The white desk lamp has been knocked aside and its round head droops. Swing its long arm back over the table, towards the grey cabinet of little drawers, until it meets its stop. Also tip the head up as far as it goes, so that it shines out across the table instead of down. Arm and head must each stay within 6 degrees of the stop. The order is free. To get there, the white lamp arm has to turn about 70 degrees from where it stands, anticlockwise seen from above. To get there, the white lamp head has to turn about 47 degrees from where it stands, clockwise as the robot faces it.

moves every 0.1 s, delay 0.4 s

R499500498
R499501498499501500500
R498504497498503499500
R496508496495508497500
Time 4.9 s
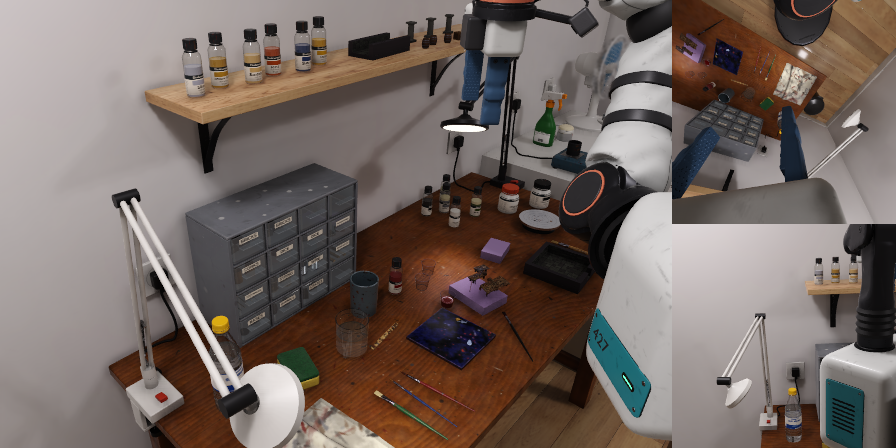C530 R549558411500600500499500400096e607529429

R494512495493512496500
R492517493490517495500
R490521491488523492500
R488524489486529490500
R487525487485533488500
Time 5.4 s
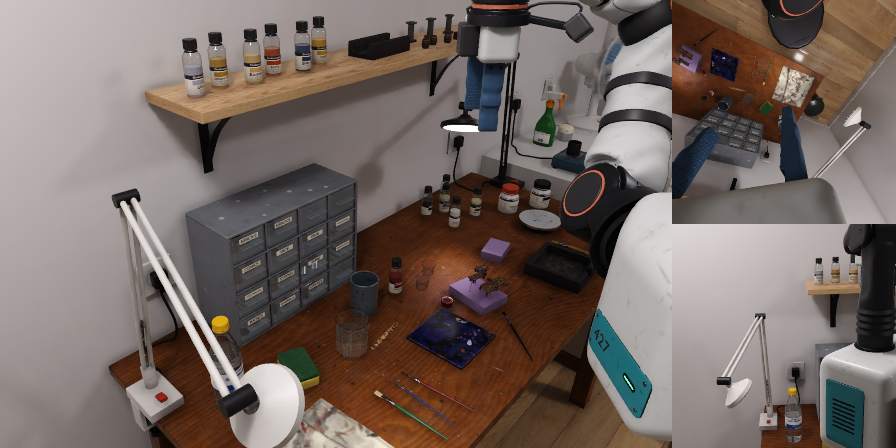C530 R548561410502600494490494401096e605531431

R486524486486535486500
R484523486487537484500
R483522485488537483500
R482520485488537482500
R480519484489536482500
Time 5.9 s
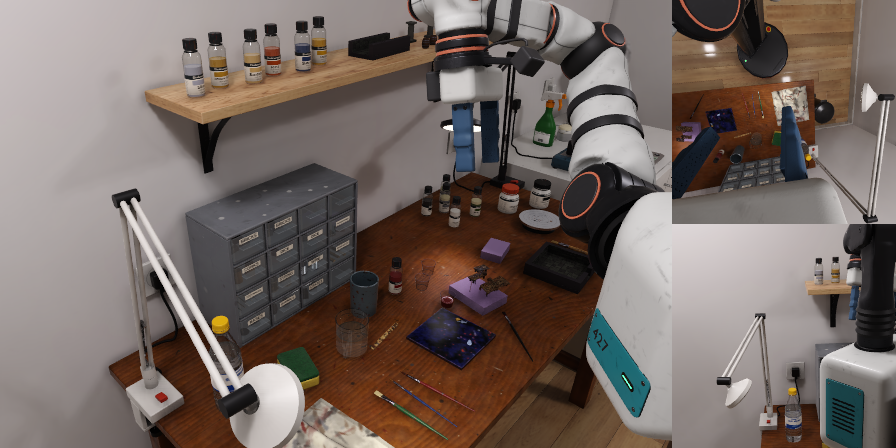C530 R542573405509593465439477424096e595544447

R478519483490536481495
R476518482490536480500
R473518481490536479482e478547494
R472518480491535479500e480543492
R472518479491535479484e478543484
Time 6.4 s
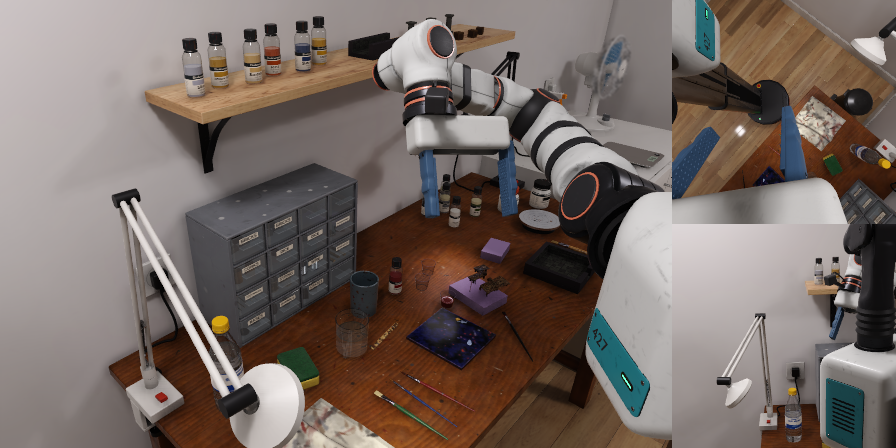C530 R532586397503579439401495489096e582571457

R470517477491535479500e476544480
R469517476491535479485e476541476
R469517476491536480500
R471518476492537480494
R473517478492537481500
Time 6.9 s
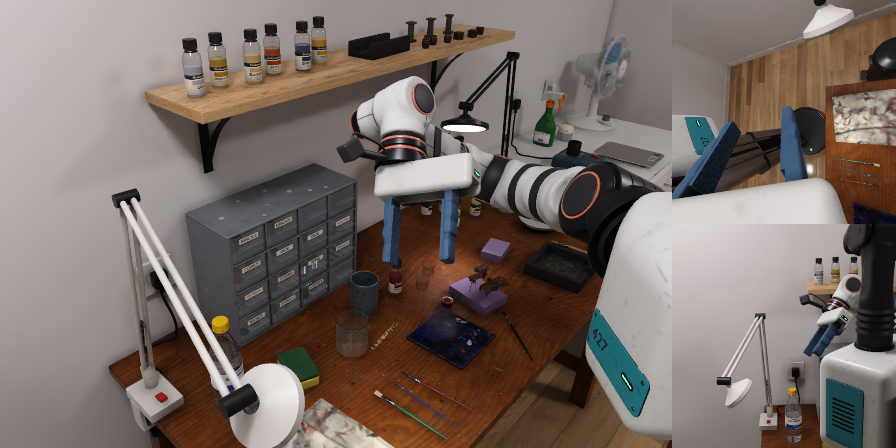C530 R517596387486568428423538551062e569598454

R475517481492537482500
R479515486492535485500
R482513490493532488500
R487511494494528490500
R491508497496523492500
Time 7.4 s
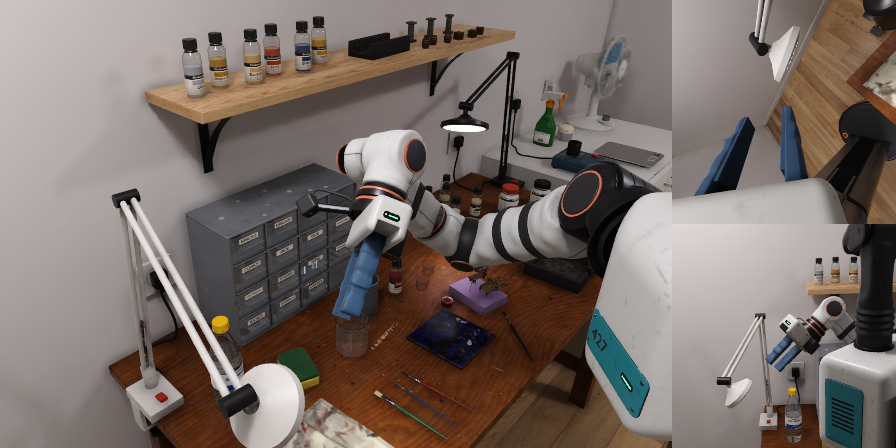C530 R501607374464566434491568573042e556619437

R494505498497516495500
R497503499498510498500
R499502500499505499500
hold
hold
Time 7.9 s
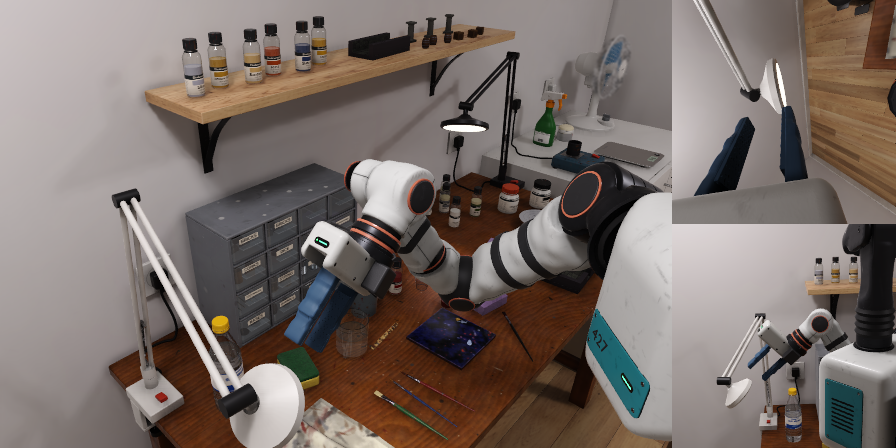C530 R492613370447568450542573554042e552628423

hold
hold
R501499498
R502499497
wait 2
R500500499
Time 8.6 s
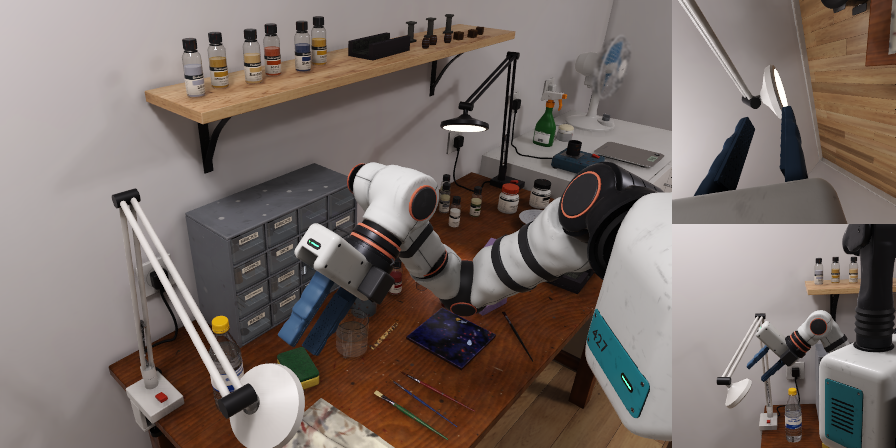C530 R492614370445568452546573550042e552629421

R499502497
R497505495
R494510492
R491513489
R490514488
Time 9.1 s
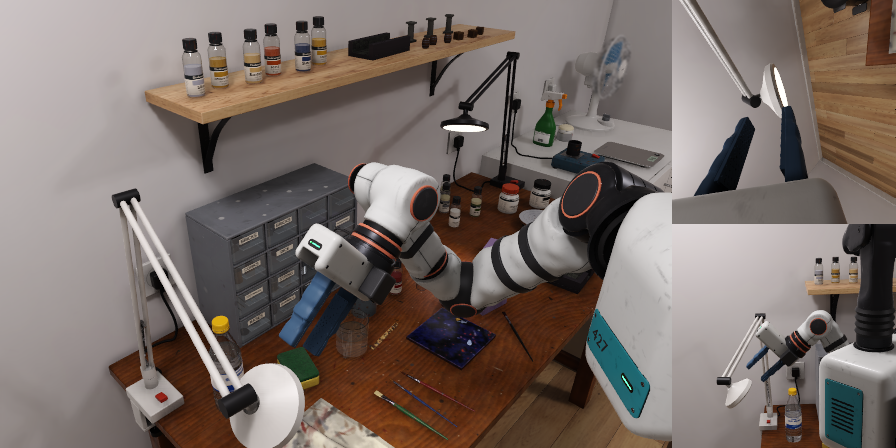C530 R492614370445568452546573550042e552629421

R490512488
R492507490
R495503494
R498501497
hold
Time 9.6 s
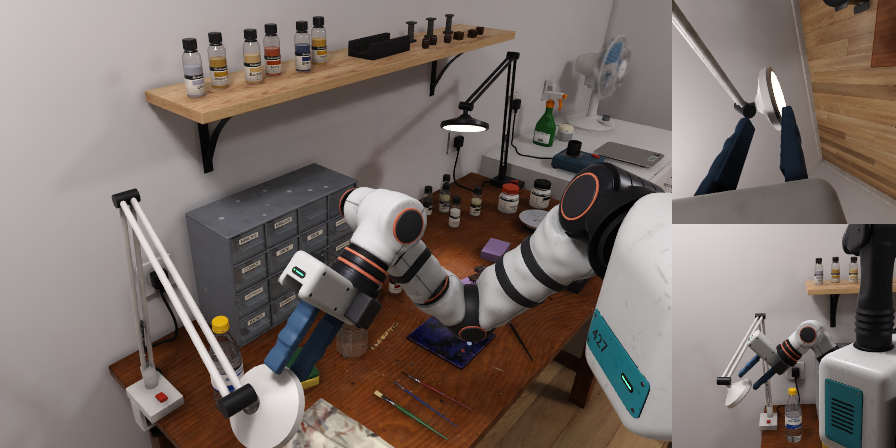C530 R487620365445568452547573550042e553634412

hold
R501499498500500500460
R501499498501500500460
R501500499501500500460
R501500499
R501500499500500500475
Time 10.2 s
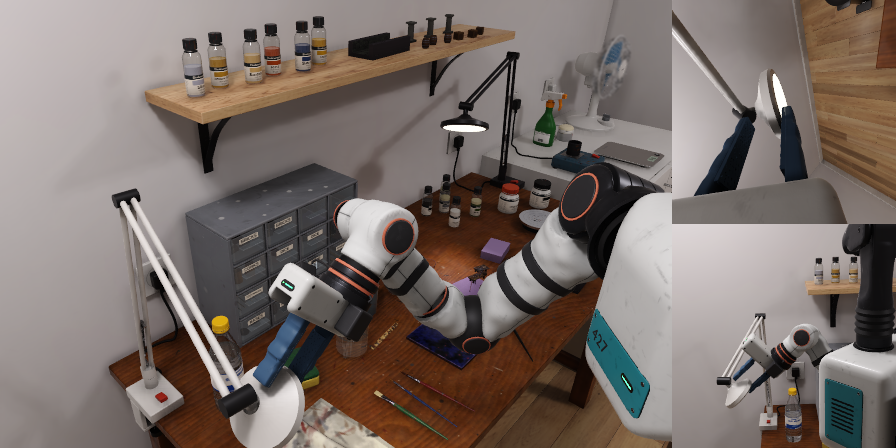C530 R485622363445568452546573550042e553636407

hold
hold
hold
R501501499498500497500
R501501498496500495500
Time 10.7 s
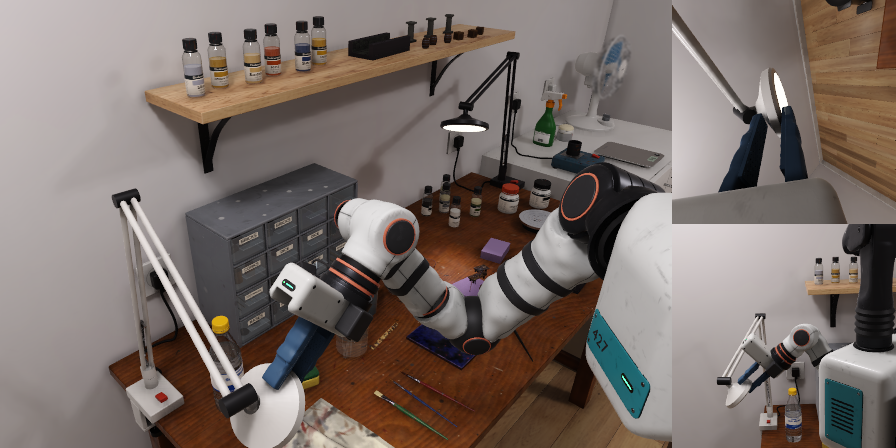C530 R485621363444568452546573550024e553636406

R502501497492501492500
R503501496489501489500
R503501496487500487500
R504501496487500487500
R504501495487501487500
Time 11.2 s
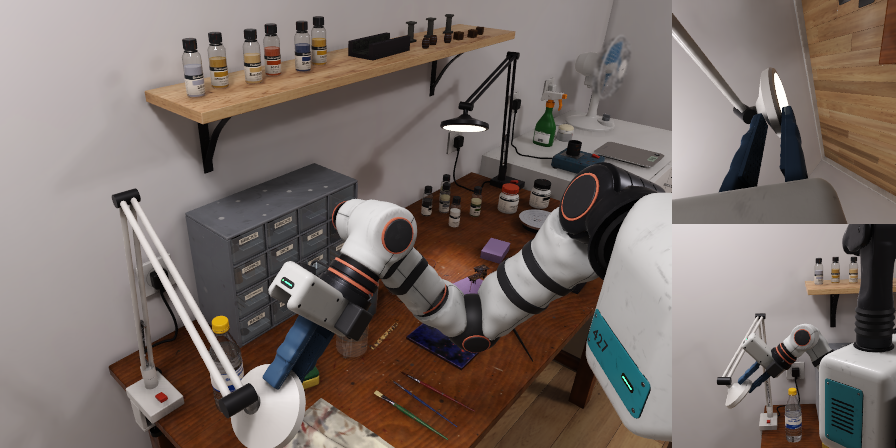C530 R485622363446567449547574548024e553635408

R504501495487501487500
R504500495487500487500
R504500495487500487500
R504500495487500487500
R504500495487500487500
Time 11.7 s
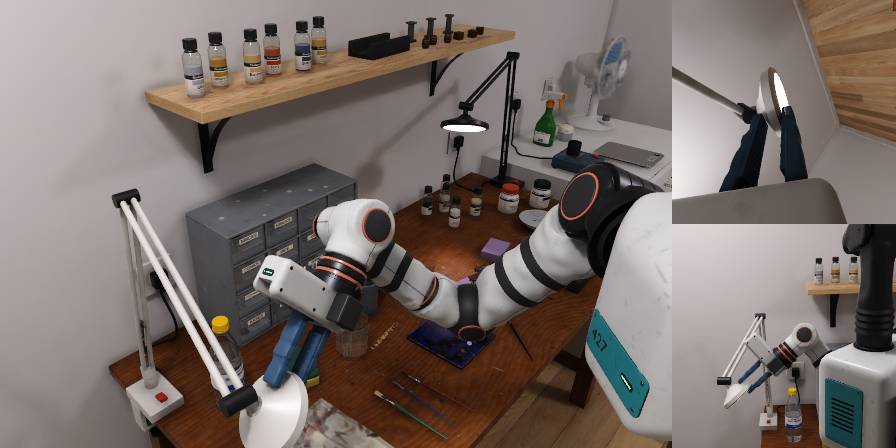C530 R486621361459562433563573529024e553634412

R504499495487500487500
R504499495487500487500
R503500495491500490500
R503500496494500493500
hold
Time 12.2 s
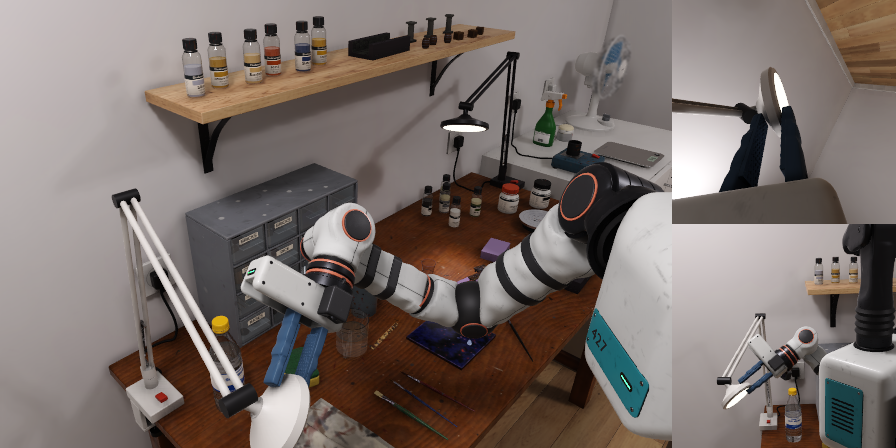C530 R488621360471549417577563510024e554634414

hold
R503500497500499496518
R503500498
R504498502
R505496509500500498500
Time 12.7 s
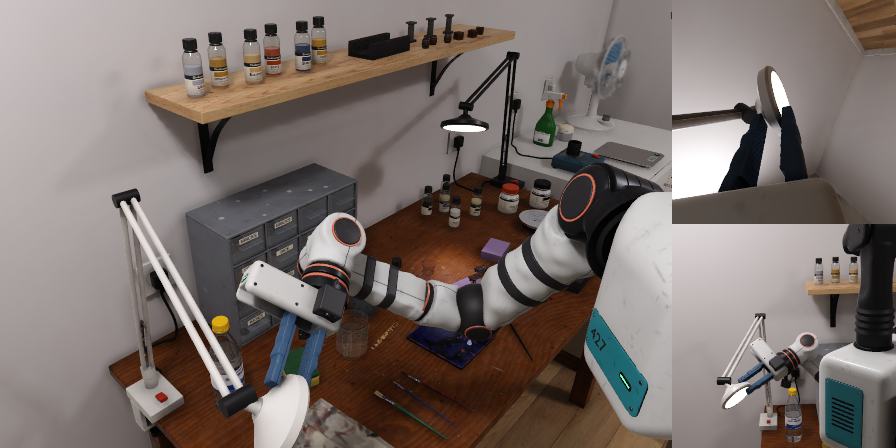C530 R488620359476538411584554501024e556635413

R503493519503500501500
R498490526508501504503
R490487532513501507500
R483484535517501509505
R475484535519502510500
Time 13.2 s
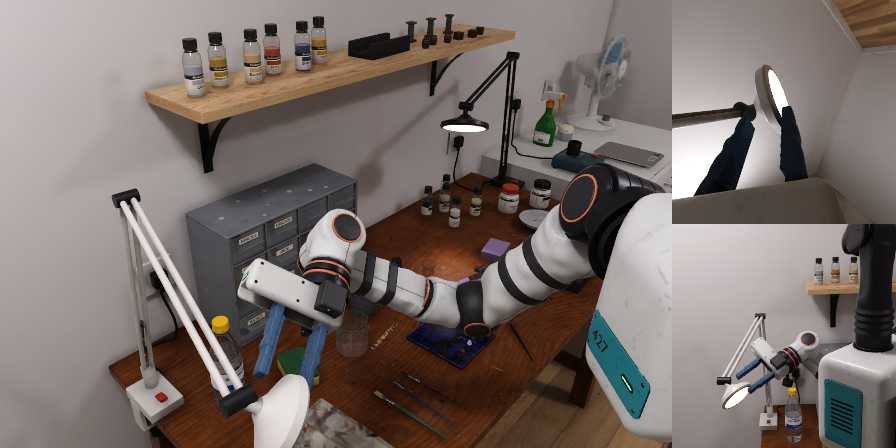C530 R489619361478539411585552502042e556634416

R470484535521502511505
R466485535522502512500
R464486534522502512500
R462489532522502512500
R460492529521503513500
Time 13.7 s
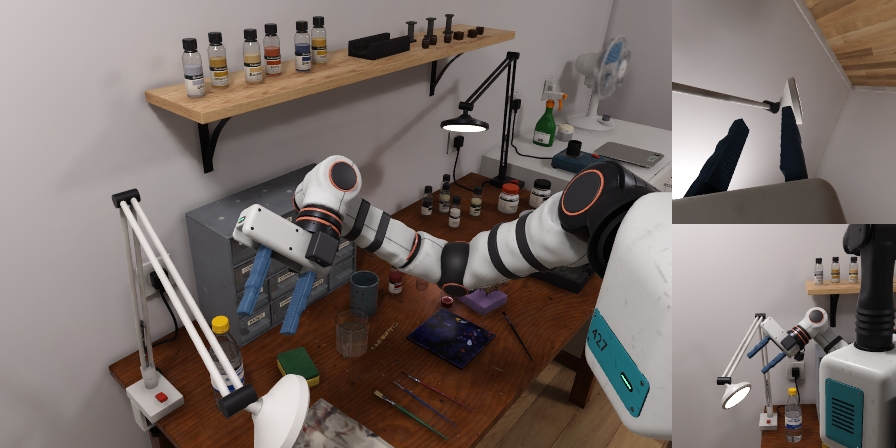C530 R482612379469557424578561514050e549623428

R458497526520503512500
R459504521519502511500
R466513512515502509500
R475519504510501506500
R485517500505501504500
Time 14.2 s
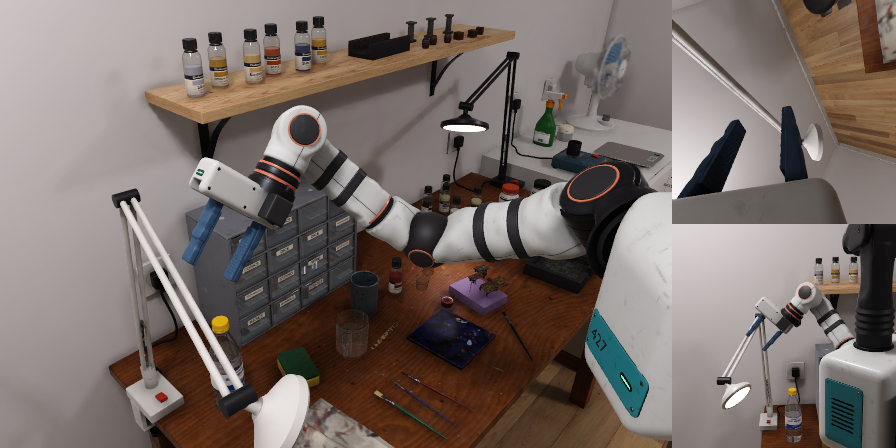C530 R462606399453574452565566538055e537609426

R493512498
R499507497
hold
hold
hold
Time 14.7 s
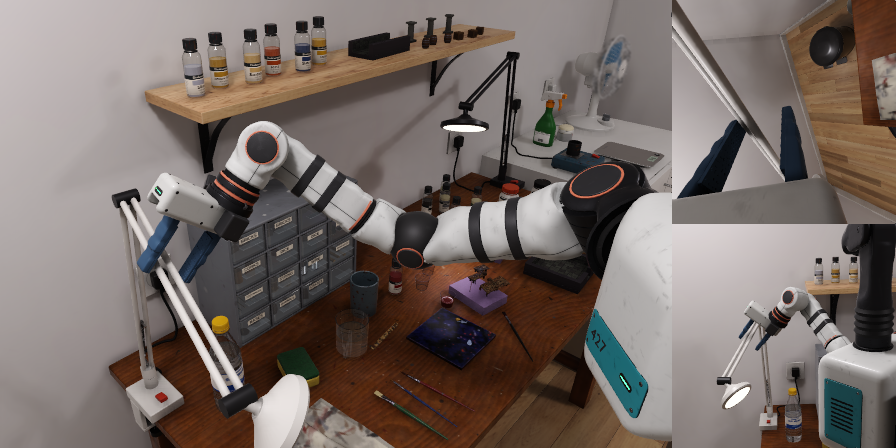C530 R445613406443577471558563552055e532607421

R503499501501499501500
R506500505503499502500
R512500512505498503500
R518500518507497504500
R522500526510496506500
